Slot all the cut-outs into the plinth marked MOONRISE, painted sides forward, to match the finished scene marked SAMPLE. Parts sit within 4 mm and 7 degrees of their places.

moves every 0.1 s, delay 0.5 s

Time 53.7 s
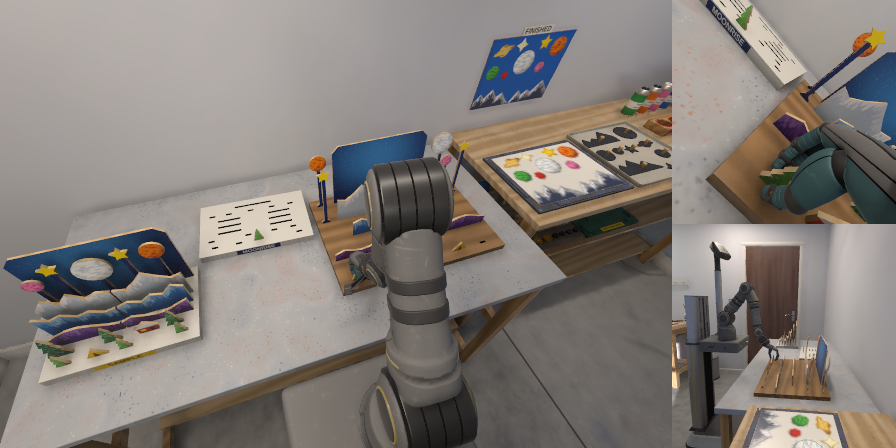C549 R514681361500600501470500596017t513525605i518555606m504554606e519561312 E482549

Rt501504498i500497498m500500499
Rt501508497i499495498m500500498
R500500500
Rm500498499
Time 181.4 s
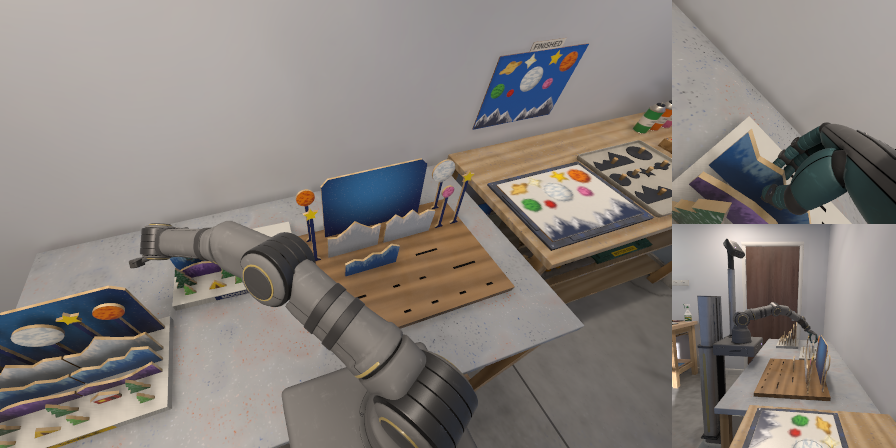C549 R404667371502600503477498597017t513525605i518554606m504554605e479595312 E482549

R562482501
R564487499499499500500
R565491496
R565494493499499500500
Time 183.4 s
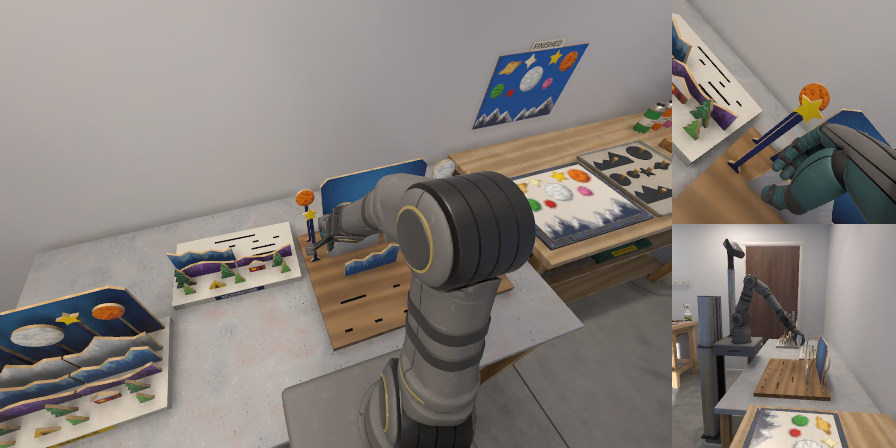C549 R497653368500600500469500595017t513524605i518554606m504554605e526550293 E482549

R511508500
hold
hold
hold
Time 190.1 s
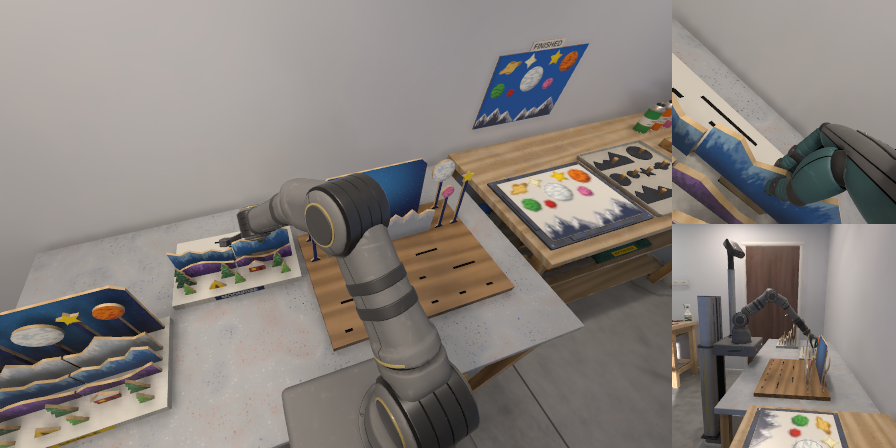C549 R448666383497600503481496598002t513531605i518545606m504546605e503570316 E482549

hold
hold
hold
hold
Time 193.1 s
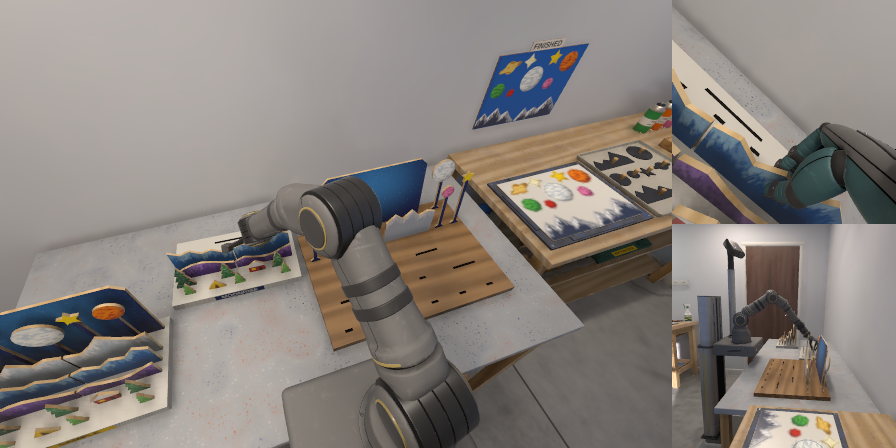C549 R448670383498600504480495598005t512528605i518544606m504548605e501572317 E482549

R500494500i500497500
R501484500
R503475501
R505472502
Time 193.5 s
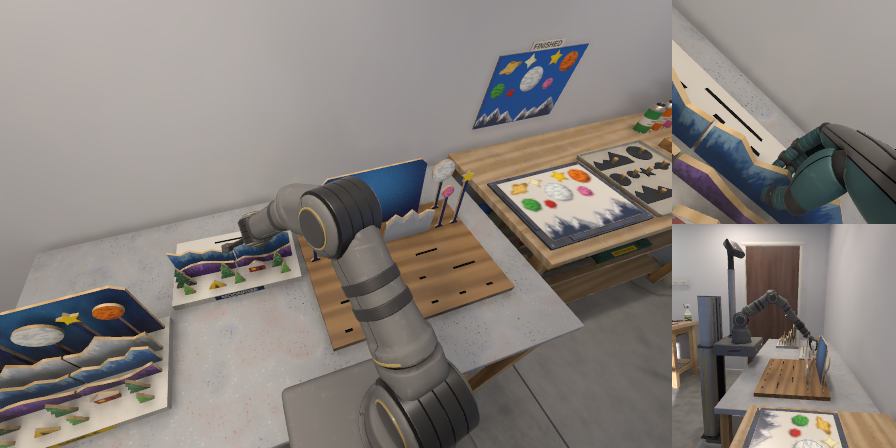C549 R448670383498600504480495598020t513523605i517556606m504554605e501572317 E482549

R511468505
R519461508499499500500
R528454511499498500500
R534451512499497500500
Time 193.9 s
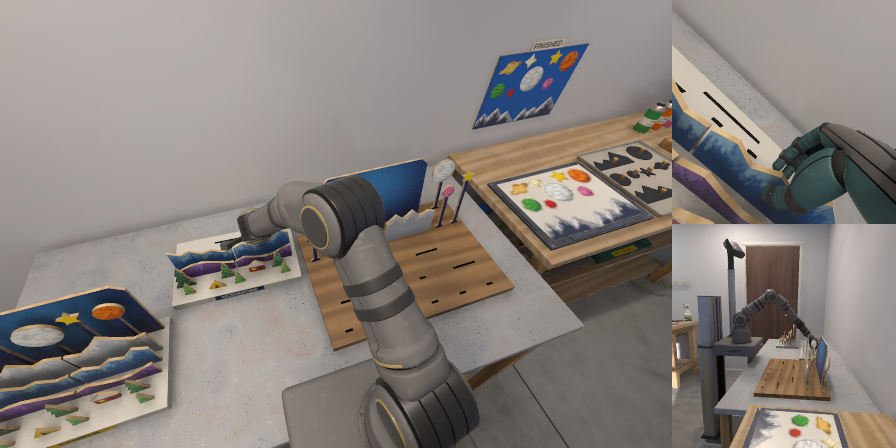C549 R448667383498600504480495598018t513524605i517554605m504554605e501571316 E482549

R539452512499497499500
R544456510499497499500
R549462508499496499500
R554470505499496499500
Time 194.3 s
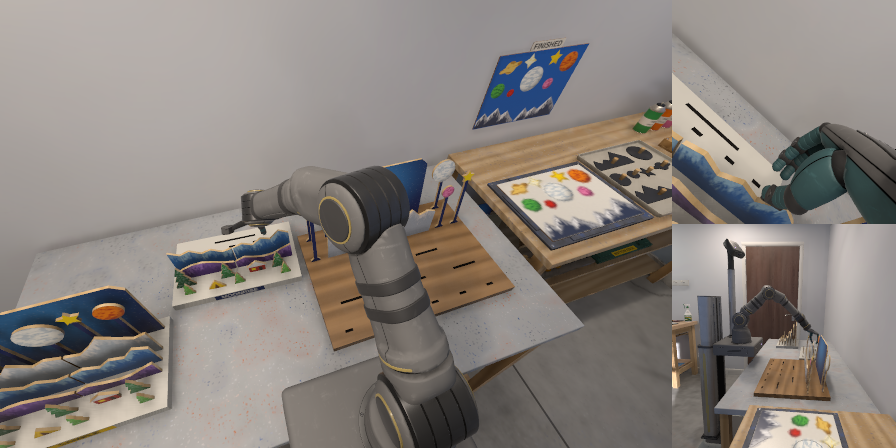C549 R453654385498600504480496598017t513524605i517554605m504554605e507565313 E482549

R557483502498496499500
R559498498498496499500e531493486
R559512495499496499500
R558523494
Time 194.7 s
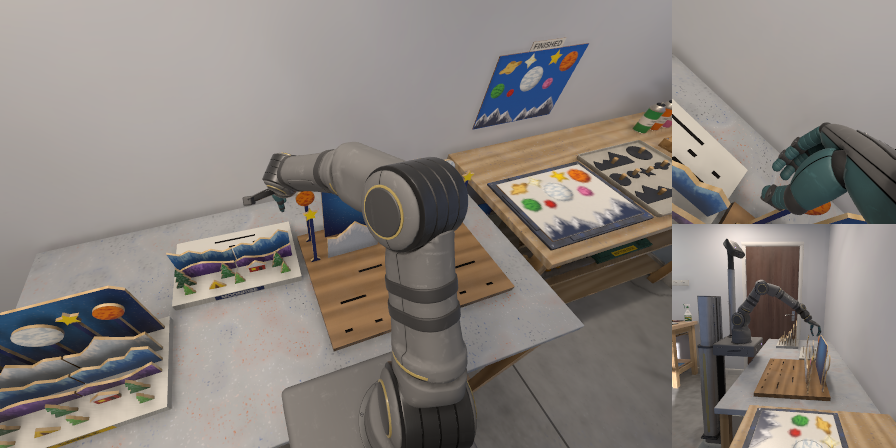C549 R467636389498600503476497597017t513524605i517554605m504554605e520558308 E482549

R553530493
R548533494
R538530495499500500500
R525524497
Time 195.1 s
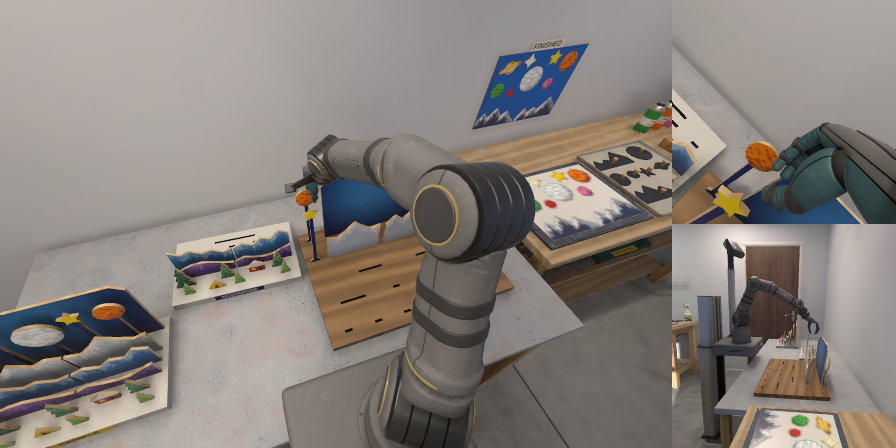C549 R488632389499600501471499596017t513524605i517554605m504554605e531553301 E482549

R512516499
R504508500
hold
hold
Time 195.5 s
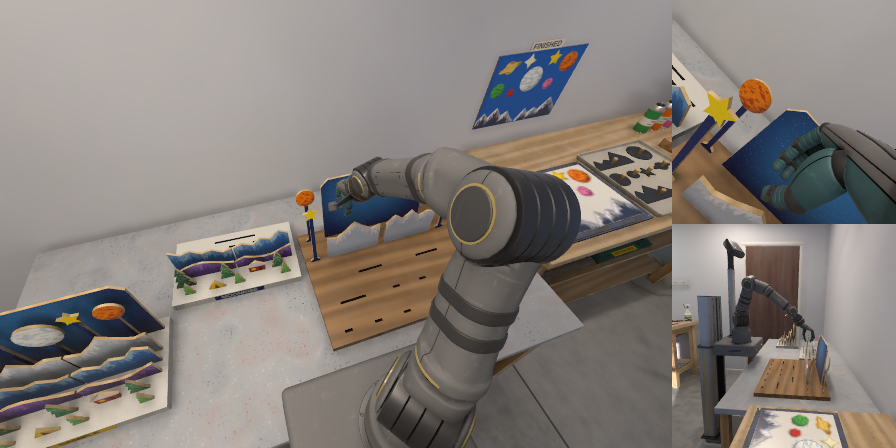C549 R507642386499600501469499595017t513524605i517554605m504554605e540553299 E482549

hold
hold
hold
hold
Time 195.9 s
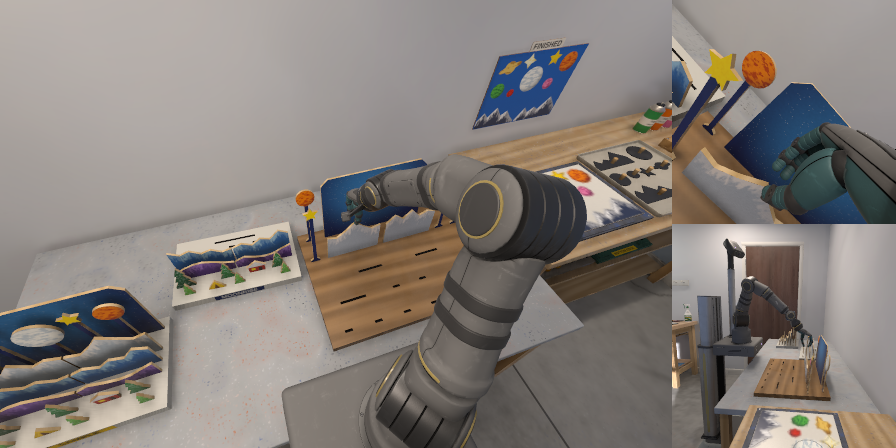C549 R512648385499600500469499595017t513524605i517554605m504554605e543555301 E482549

hold
R499510500
R499522500
R499529500
R500528500
R501519500500499499500
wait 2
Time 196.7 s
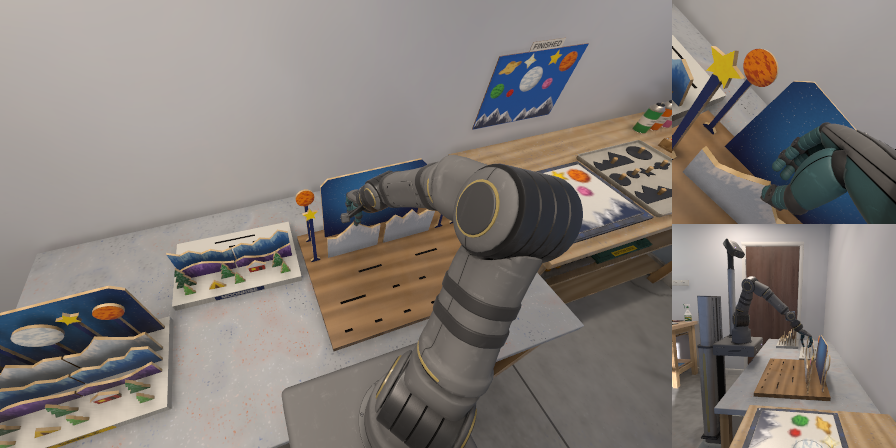C549 R512650385499600500469499595017t513524605i517554605m504554605e542555302 E482549

Rt500503500i500497500m500497500
Rt500506500i500495500m500495500
Ri500495500m500495500
Rt500506500i500494500m500495500
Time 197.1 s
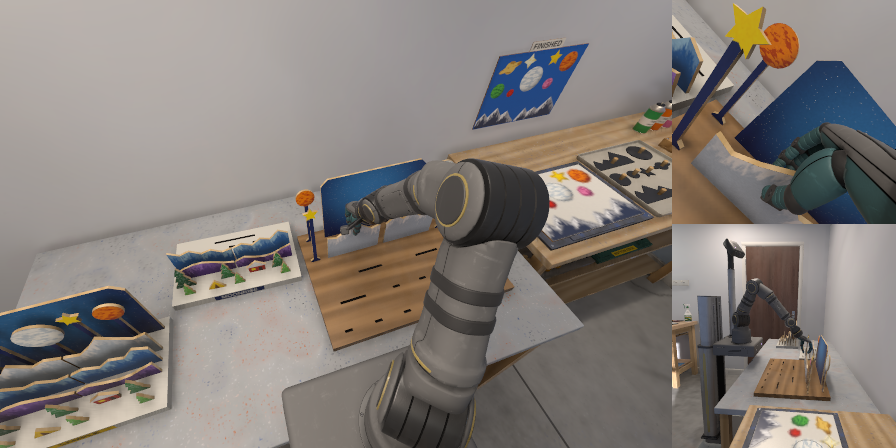C549 R512659385500600500469500595017t513524605i517554605m504554605e539558307 E482549

Rt500505500i500494500m500495500
Rt500505500i500494500m500495500
Rt500502499i500498499m500499499
R500500501t500507498i500496498m500499499
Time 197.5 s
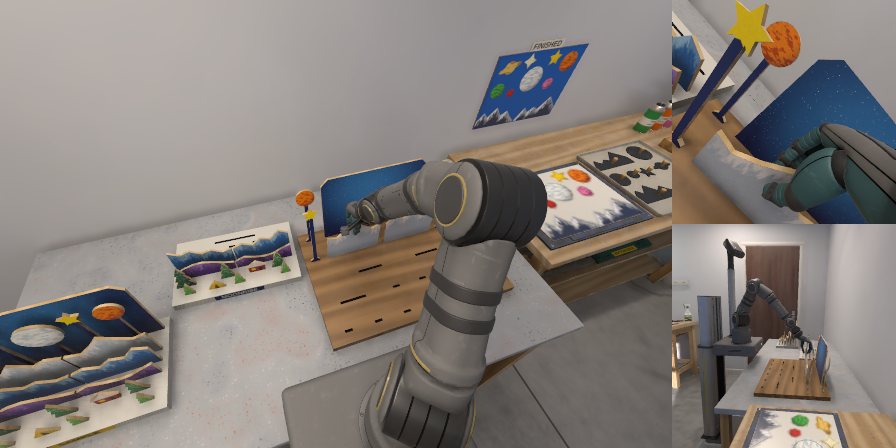C549 R512659385500600500468500595010t513528605i517551606m504551605e539558307 E482549

Rt501511496i500494497m500498498
hold
Rm500496499
Ri499493498
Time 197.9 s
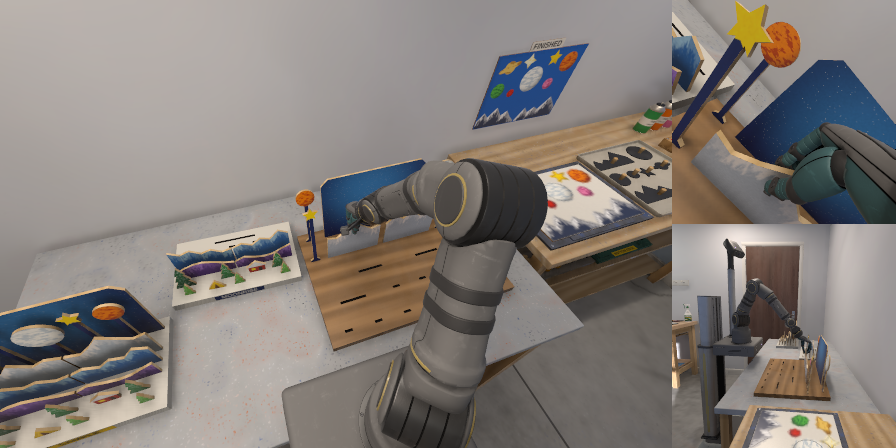C549 R512659385500600500468500595003t513531606i518546606m504546606e539558307 E482549

hold
hold
R500498500
R500491500
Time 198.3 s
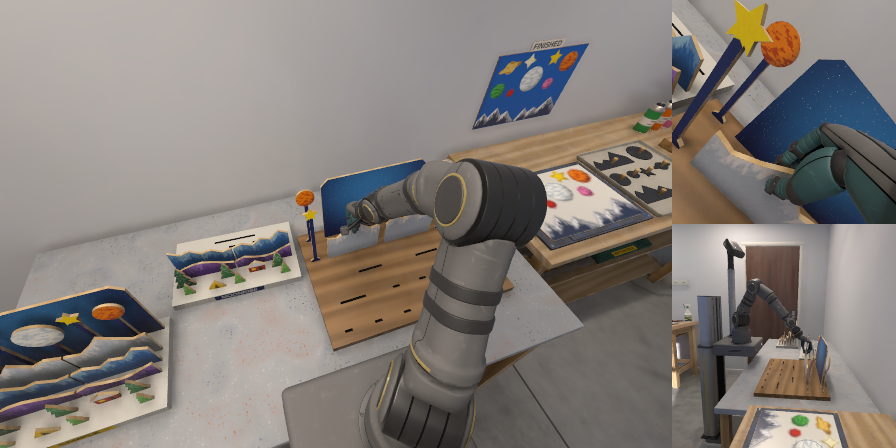C549 R512659385500600500468500595002t513532605i518546606m504547605e539558307 E482549

R500482501
R496471507500501500500
R492462514
R484455521
R478451522500501501500e501500498
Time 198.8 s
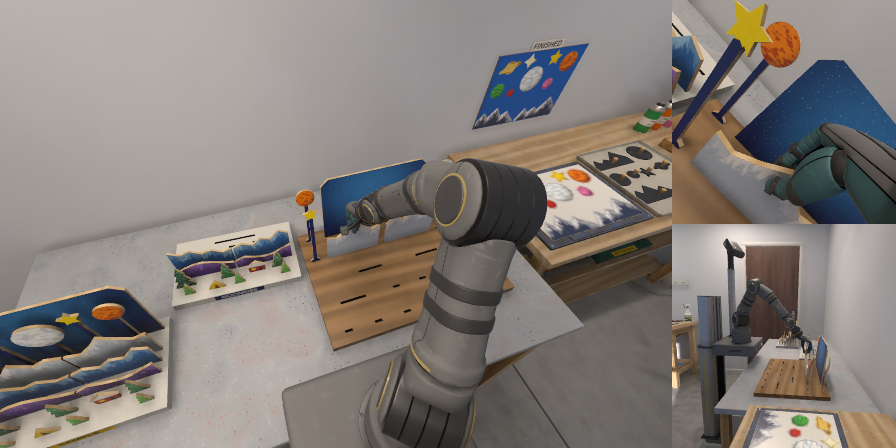C549 R512659385500600500468500595002t513532605i518546606m503546606e539558307 E482549

R468453514
R459459503500501500500
R449467492500501500500
R443475486
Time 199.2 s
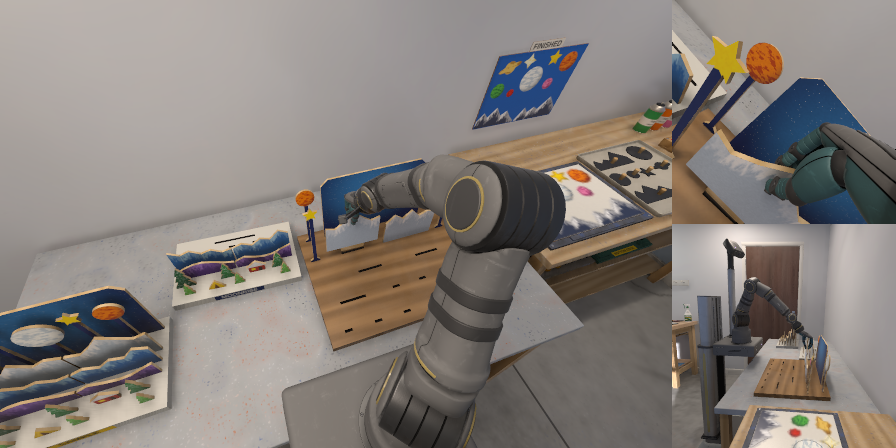C549 R510650388500600500469500595002t513532605i518546606m503546606e541556304 E482549

R441482484500502500500
R439487485
R438491487
R438495490501501501500
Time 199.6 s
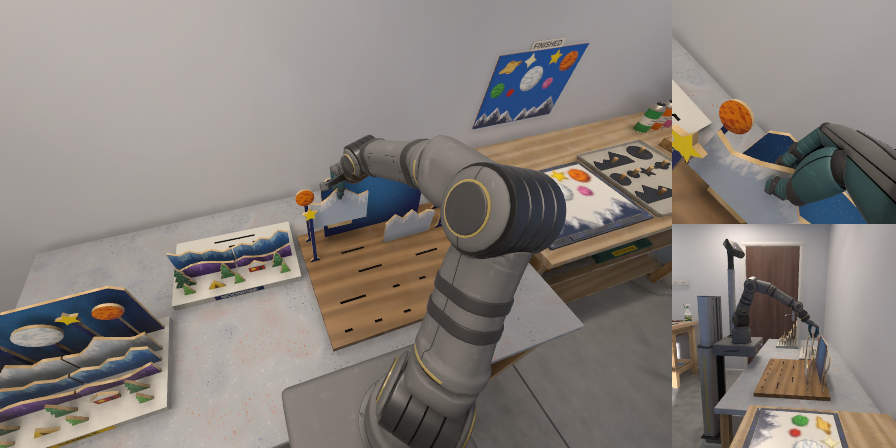C549 R499632393500600500470500595002t513532605i518546606m503546606e538555302 E482549

R440501495
R444508500500501501500e474518525
R454523508500501500500e474525529
R465537514e475528529
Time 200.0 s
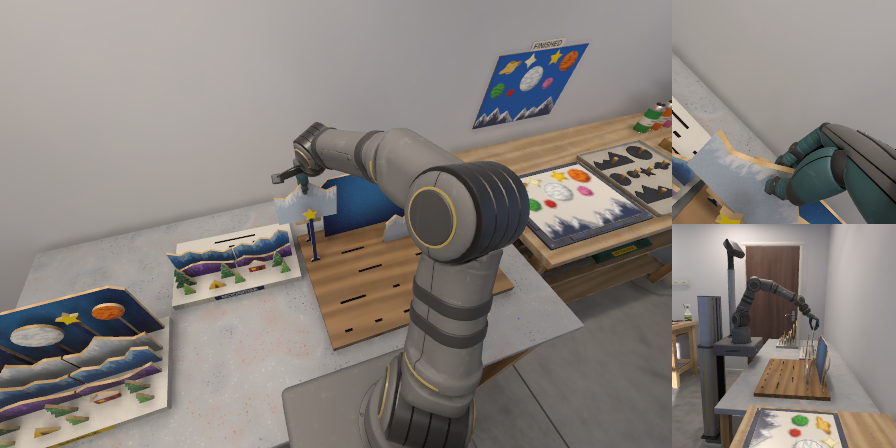C549 R478625388500600500472500596002t513532605i518546606m503546606e528553301 E482549

R480550511
R490555504
R498550499
R501538498
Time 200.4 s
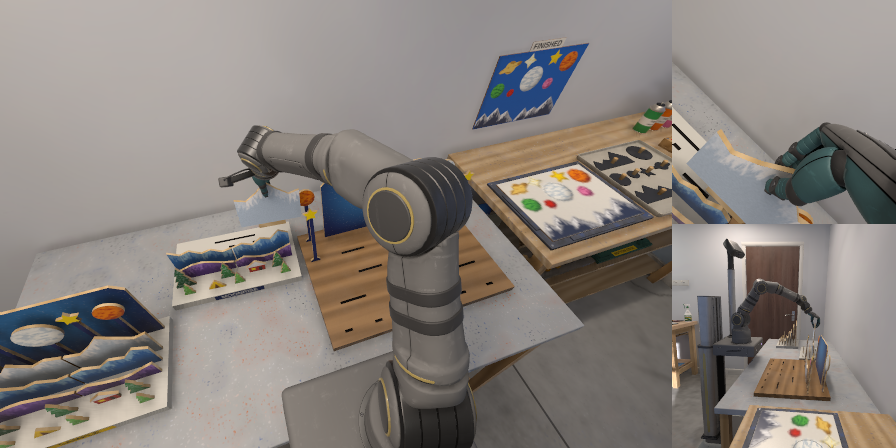C549 R455625386500600501473499596002t513532605i518546606m503546606e519557308 E482549

R502521499
hold
hold
hold
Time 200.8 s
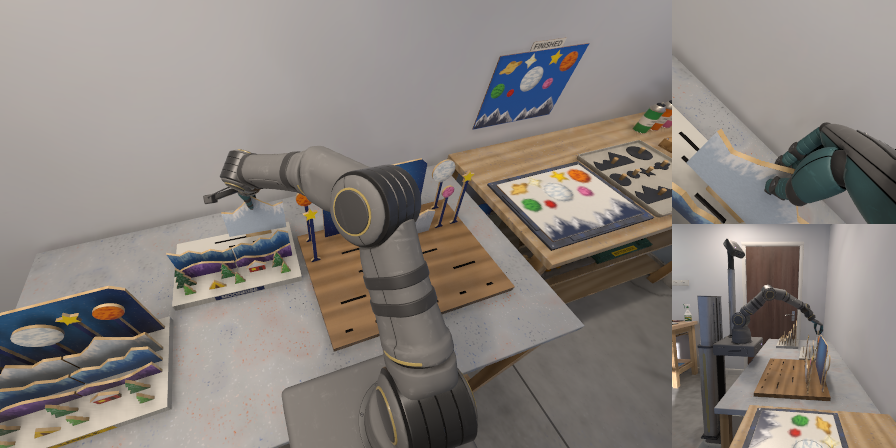C549 R445641389500600501474499597002t513532605i518546606m503546606e511567316 E482549

hold
hold
hold
hold
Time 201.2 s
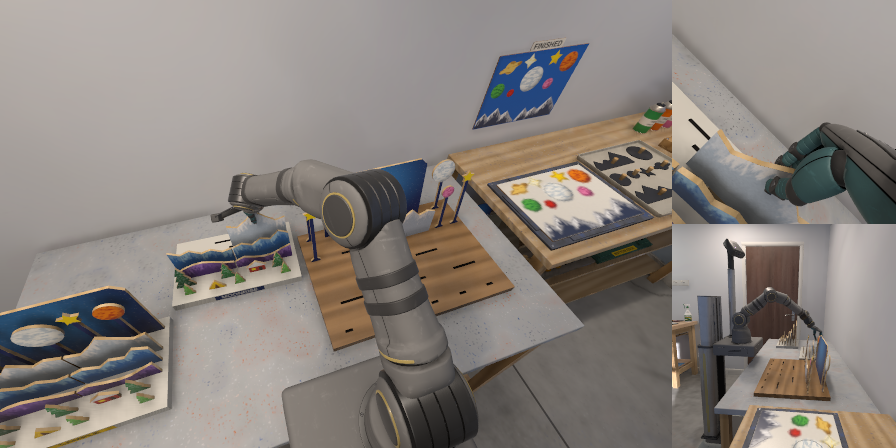C549 R445652388500600501474499597002t513532605i518546606m503546606e508569318 E482549

hold
R501500500501500500500
R501503500504499500500
R501505500506499500500
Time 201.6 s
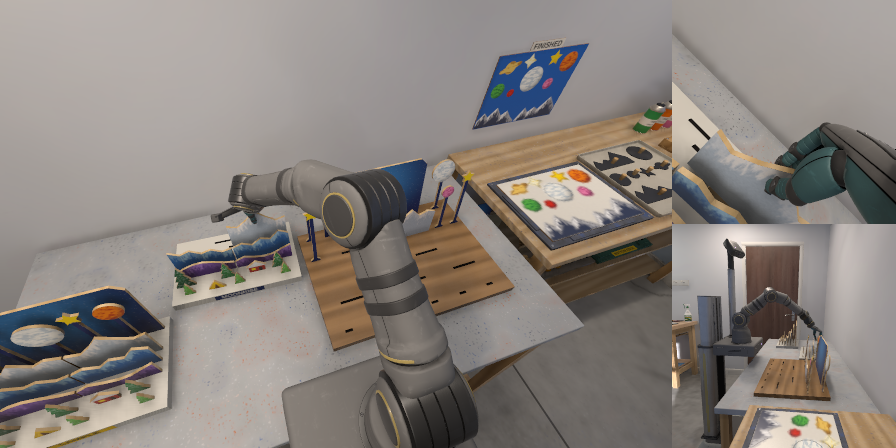C549 R445652388500600501474499597002t513532605i518546606m503546606e508569318 E482549

R501506500505499500500
R501506500
R501506500
R501506500
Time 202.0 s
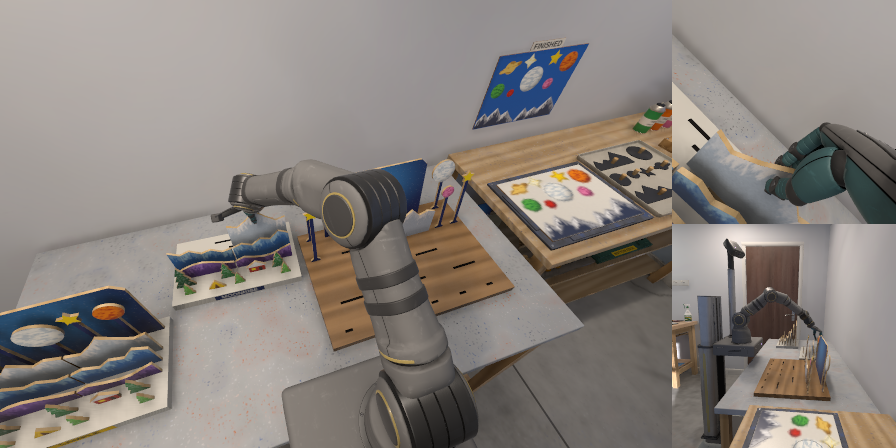C549 R445652388500600501474499597002t513532605i518546606m503546606e508569318 E482549

R501506500
R501506500
R501506500
R501505500
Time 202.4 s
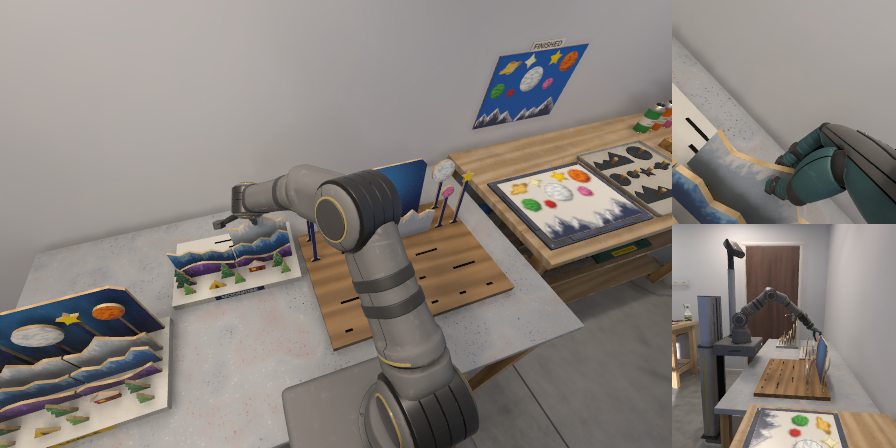C549 R445654389500600507473493596002t513532605i518546606m503546606e506569316 E482549

hold
hold
hold
Rt500507498i499494498m500497498
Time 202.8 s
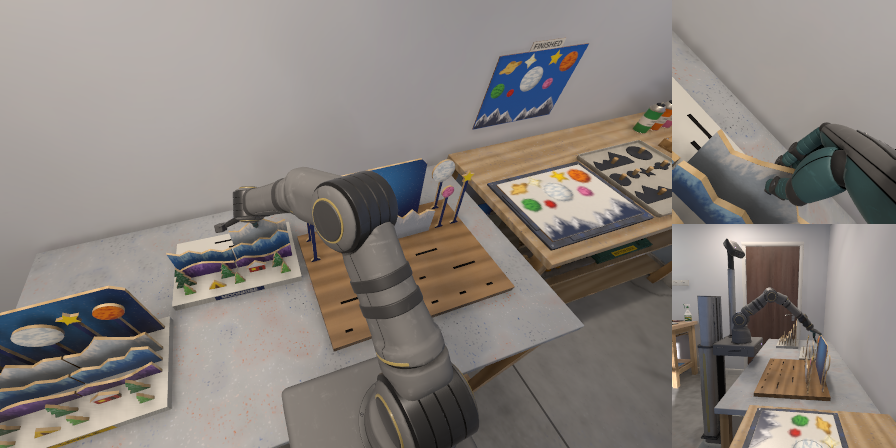C549 R445656389500600507473493596002t513532605i518546606m503546606e505570317 E482549

Rt500503499i500498499m500499499
Rt500499500i500501500m500501500
Rt500499500m500501500
Rt500499500i500502500m500502500
Rt500498500i500502500m500503500
Rt500495500i500506500m500505500
Rt500495500i500507500m500506500
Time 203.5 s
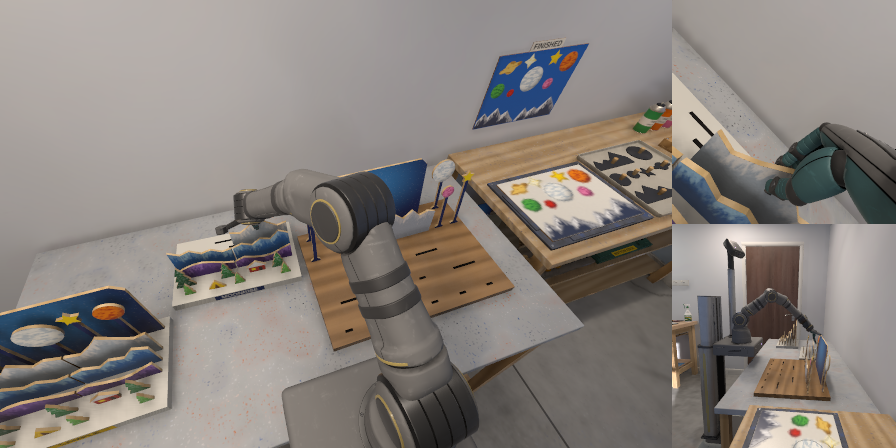C549 R445658388500600507473493596003t513531605i518546606m503547606e504570317 E482549

hold
Ri500502499
hold
hold
R500498500
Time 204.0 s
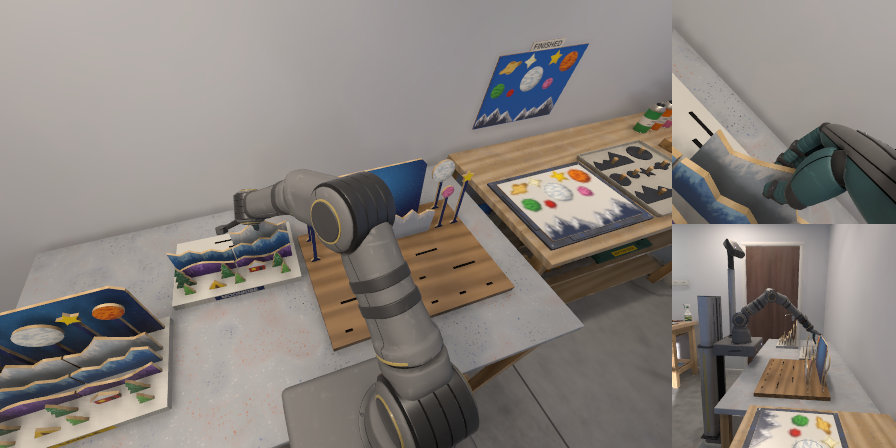C549 R445658388500600507473493596012t513527605i518551606m503551606e504570317 E482549

R500489500
R501479500
R502473500
R505474500
R515473501
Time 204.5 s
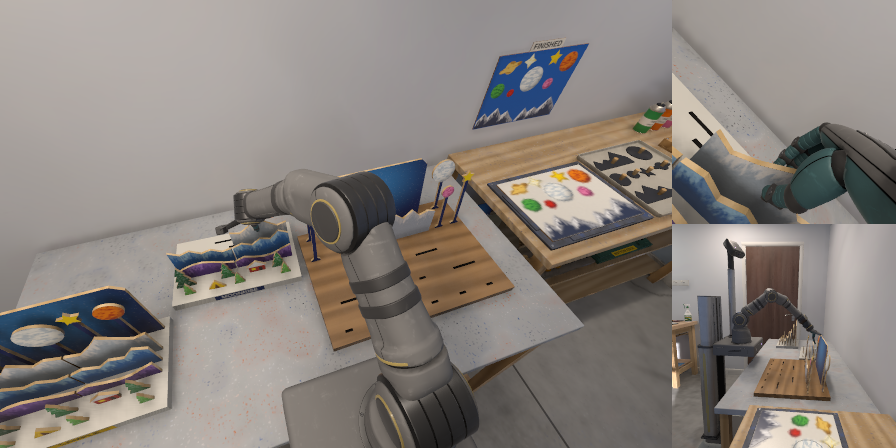C549 R445658388500600507473493596017t513525605i518554605m503555606e504570317 E482549

R528472502
R542470503499499500500
R550470503e536479484
R555472503
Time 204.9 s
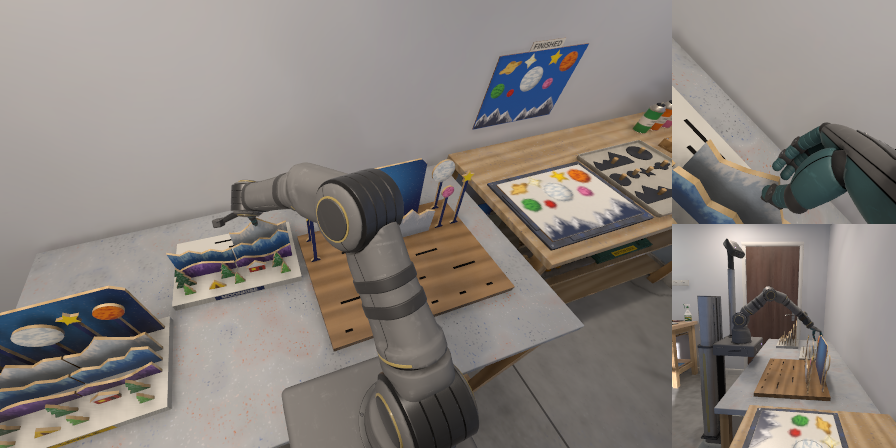C549 R445650388500600507473493596017t513525605i518554605m503555606e506568315 E482549

R558475503499500500500
R560481504498499500500
R561489504
R562498505497499500500
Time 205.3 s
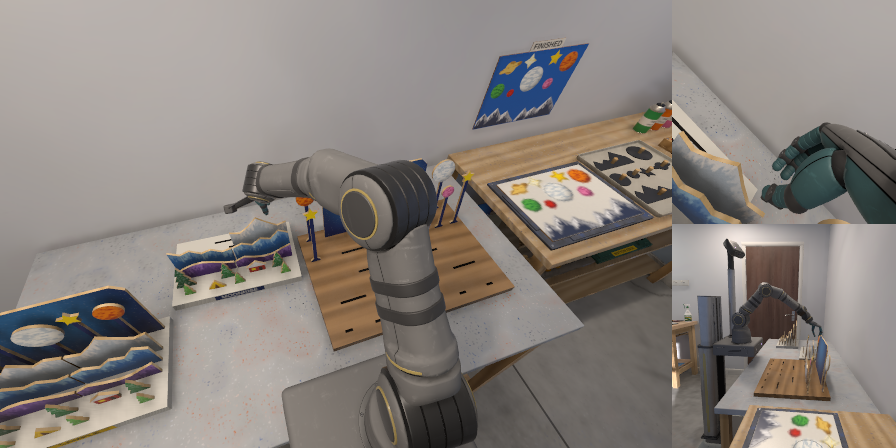C549 R457640389500600507472493596017t513525605i518554605m503555606e514561311 E482549

R563504505497499500500
R563507507497499500500
R563509508497499499500
R562511509498499499500e538511502
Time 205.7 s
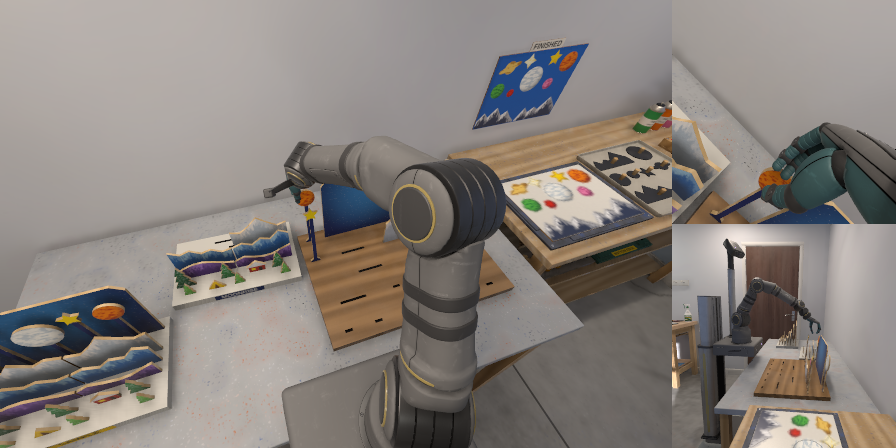C549 R478632390499600505471495596017t513525605i518554605m503555606e526555304 E482549

R562513510
R561515510499499500500
R560518510
R559520510
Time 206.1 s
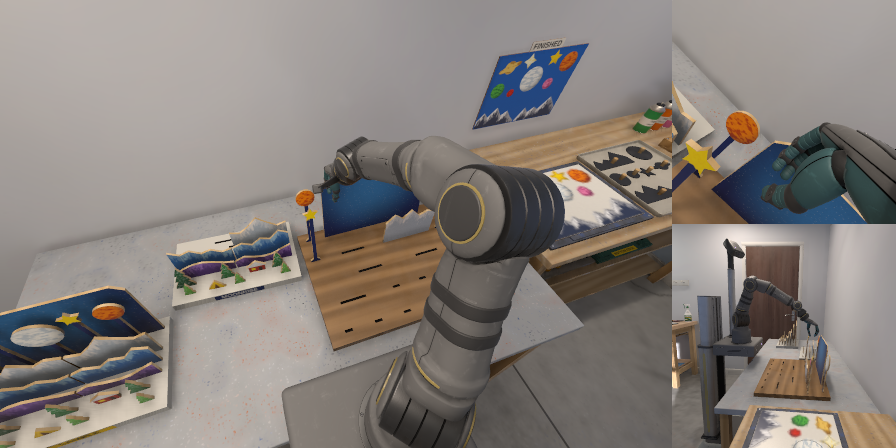C549 R501633391499600502470498595017t513525605i518554605m503555606e537554300 E482549

R559521509
R556520508
R551520507
R537518506
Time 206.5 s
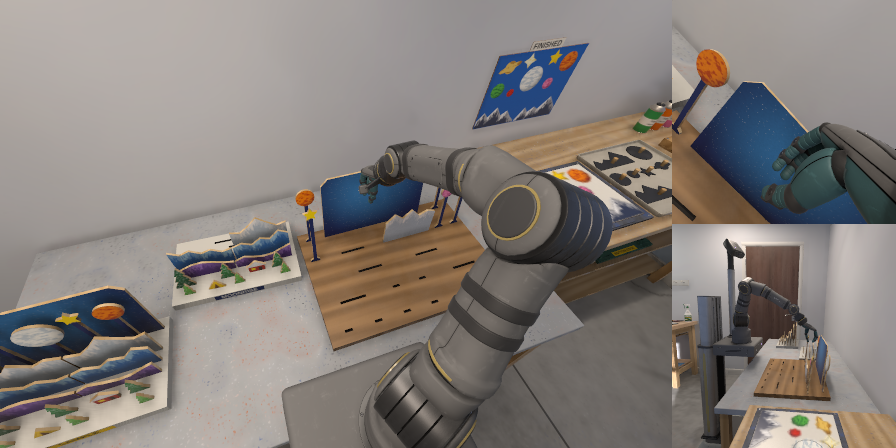C549 R524638395499600500469500595017t513525605i518554605m503555606e551558301 E482549

R522515504
R509509502
hold
R500501500
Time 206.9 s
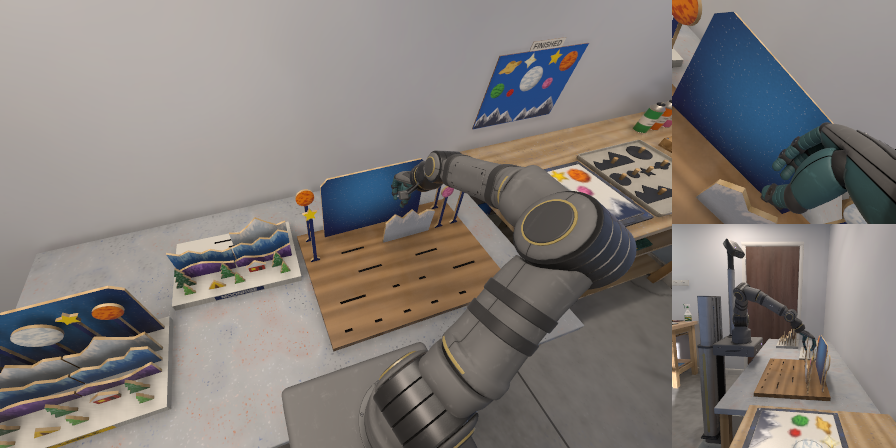C549 R545646398499600500469500595017t513525605i518554605m503555606e564567302 E482549

hold
hold
hold
hold
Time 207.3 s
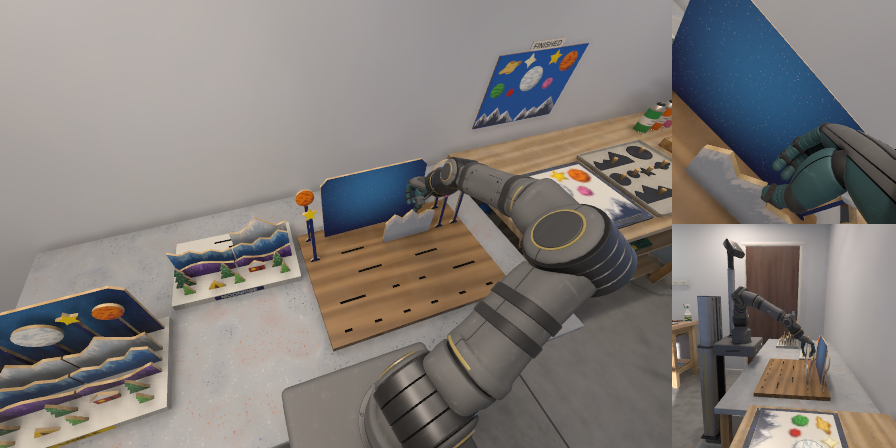C549 R553651399499600500469500595017t513525605i518554605m503555606e569573303 E482549

hold
R499500500
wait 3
R499511501
R499522501
R499530500
R499528500
R499519500
hold
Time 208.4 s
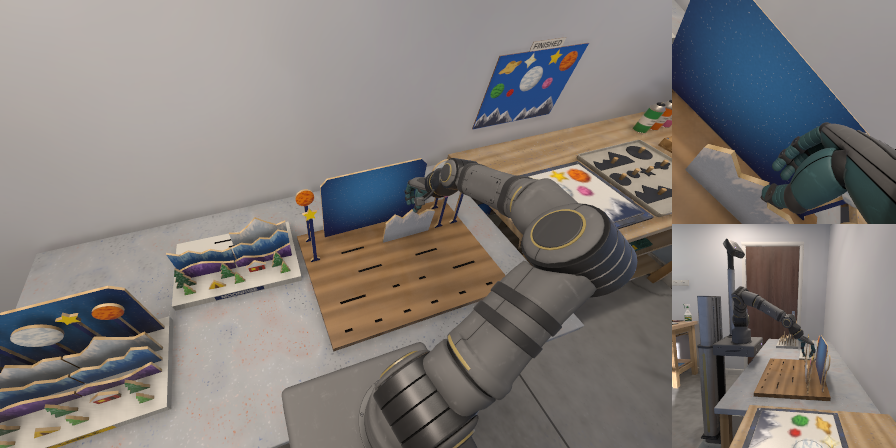C549 R553651399500600500469500595017t513525605i518554605m503555606e569573303 E482549

hold
Rt500505499i500498500m500496499
Rt500507499i500496500m500494499
Rm500494500
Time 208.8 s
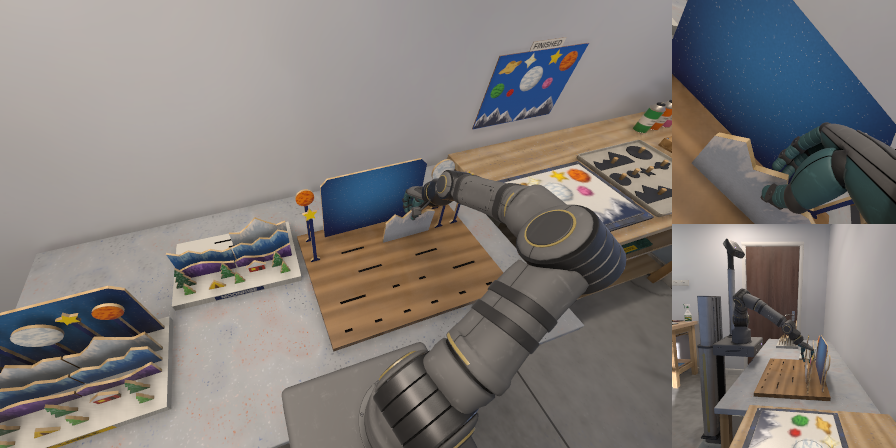C549 R553660399499600500469500595017t513525605i518554605m503555606e570576306 E482549

Rt500504500i500496500m500495500
Rt500503500i500496500m500495500
Rt500502500i500496500m500494500
Rt500499500i500495500m500500499
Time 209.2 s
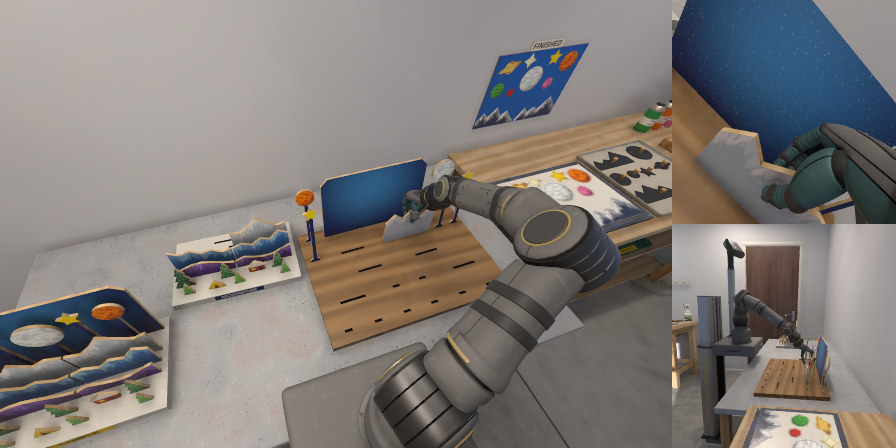C549 R553662399500600500469500595016t513525605i518554605m503554606e570577307 E482549

Ri500495500m500501499
hold
Rt500507499i500498499m500496500
Rt501511497i500497498m500495499
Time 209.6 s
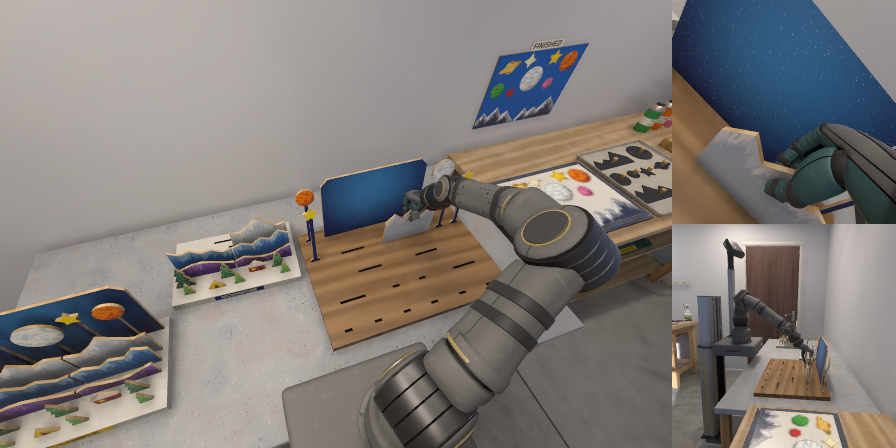C549 R553662399500600500469500595005t513531605i518549605m503548606e570577307 E482549

hold
R500500500t501510497i499495498m501495498
Ri499494498
hold
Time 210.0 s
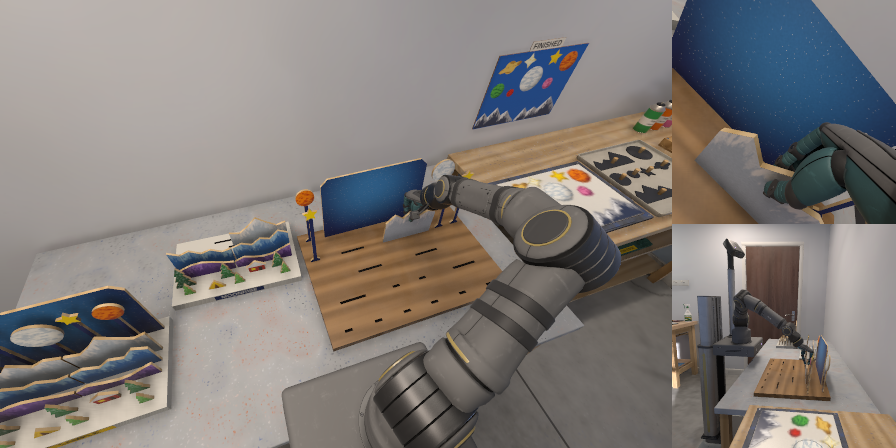C549 R553662399500600500469500595005t513529605i518545606m503547605e570577307 E482549

hold
R500498500
R500491500
R498484500
R491479499
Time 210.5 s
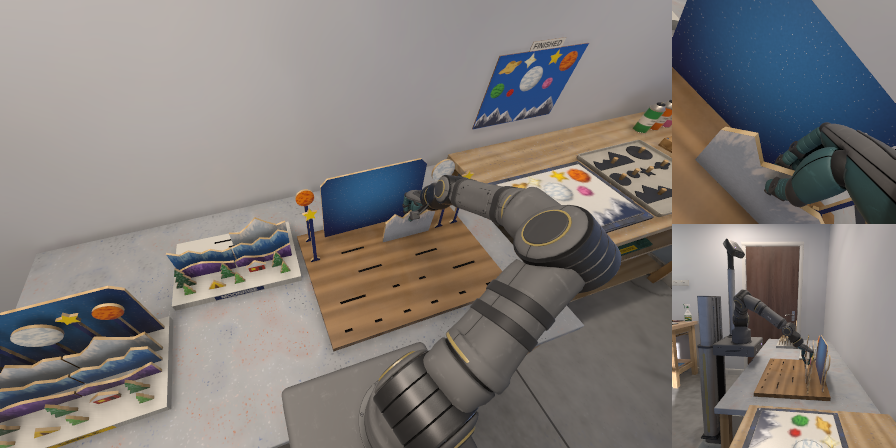C549 R553662399500600500469500595002t513531605i518546605m504546606e570577307 E482549

R480478496
R465474494
R453470493e474472494
R446468493500501500500e469472494
R443468495
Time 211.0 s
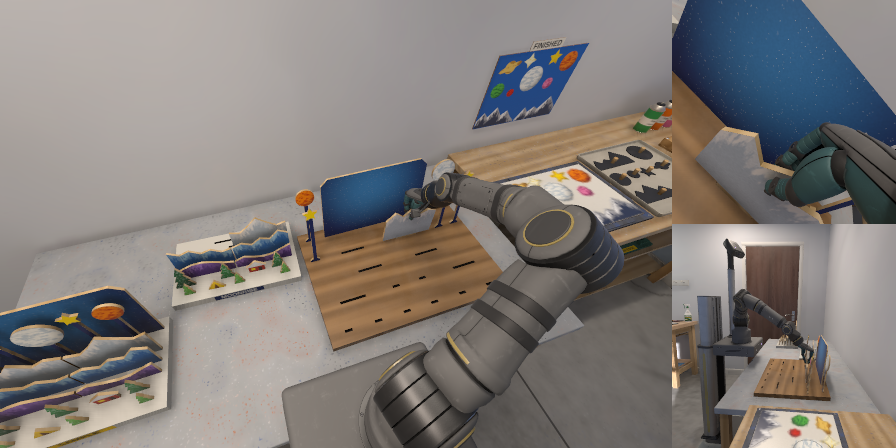C549 R553659399500600500469500595002t513531605i518546605m504545606e570576306 E482549

R443468498
R442468500
R442470499500501500500
R440473497
